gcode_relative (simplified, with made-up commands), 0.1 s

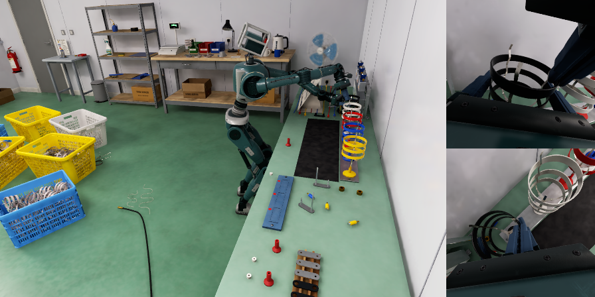R 662 -169 211, 34 -38 -86, -73 -68 1, 3. L 705 -139 169, 83 -55 -10, -55 -84 1, 104. Base. Camera 27 -2101 887, -10 88 -47, 100 8 -6

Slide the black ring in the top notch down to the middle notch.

T1 G91 G1 X0.0 Y0.0 Z0.0 A0.0 B0.0 C0.0 S0.0
T2 G91 G1 X0.0 Y0.0 Z0.0 A0.0 B0.0 C0.0 S100.0
